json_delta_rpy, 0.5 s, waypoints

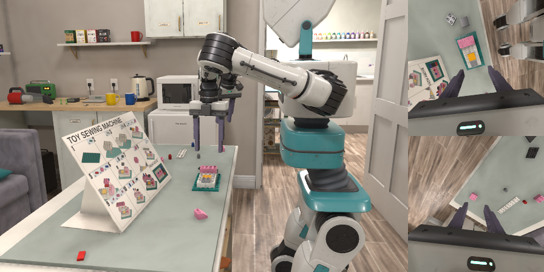R 374 -372 1001, 14 -24 -96, 85 52 0, 49. L 390 48 981, 1 3 -100, -99 13 0, 73. Base. Camera 244 1165 1303, 14 -96 -24, -99 -14 -2

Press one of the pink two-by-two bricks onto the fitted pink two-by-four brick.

{"right": {"position": {"x": 14.9, "y": -46.0, "z": -107.6}, "rotation": {"roll": -4.0, "pitch": -2.6, "yaw": -15.1}}, "left": {"position": {"x": -18.4, "y": 124.3, "z": 78.1}, "rotation": {"roll": 3.9, "pitch": -0.5, "yaw": -14.1}}}
